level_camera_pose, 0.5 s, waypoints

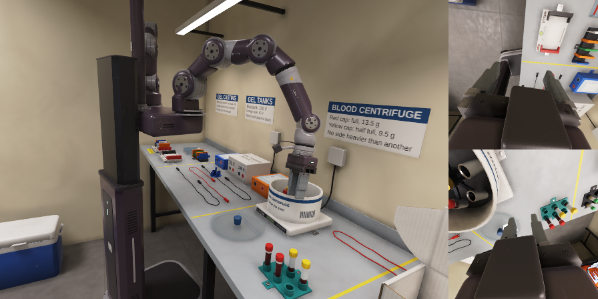R 243 301 720, -12 98 -19, 30 -15 -94, 33. L -439 168 1505, 0 100 -1, 93 0 36, 94. Base. Camera 464, 1 23 97, 100 -5 0
R561575430488598481530485406033 L390542626500600499593500536094 B500500500

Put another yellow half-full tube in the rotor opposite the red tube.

R553576399486595473578493438033
